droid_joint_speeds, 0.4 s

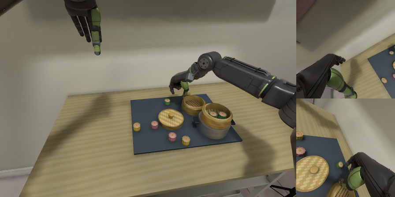R joints 88 53 -84 75 91 -57 -13, 615 -313 112, 4 -6 -100, 84 54 0, 24, tips 15 19 124, 15 74 125, 6 43 74, -10 41 66, -22 39 59. L joints 119 7 -79 61 -102 95 -128, 566 5 388, 0 0 -100, -100 0 0, 96, tips 15 12 123, 21 -106 124, 4 -106 125, -13 -107 122, -28 -104 102. Torso joints 335. Base. Camera 107 -25 517, 77 -21 -61, -26 -96 0

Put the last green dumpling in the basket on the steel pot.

[-0.06, -0.42, -0.08, -0.55, 0.08, 0.14, -0.52, 0.75, 0.000, 0.000, 0.000, 0.000, 0.000, 0.000, 0.000, 0.000, 0.000, 0.000, 0.000, 0.000, 0.000, 0.000, 0.000, 0.00, 0.00, 0.00, 0.01, 0.00, 0.00, 0.01, 0.00, 0.000, 0.000, 0.000, 0.000, 0.000, 0.000, 0.000, 0.000, 0.000, 0.000, 0.000, 0.000, 0.000, 0.000, 0.000, 0.001, 0.000, 0.000, 0.000]
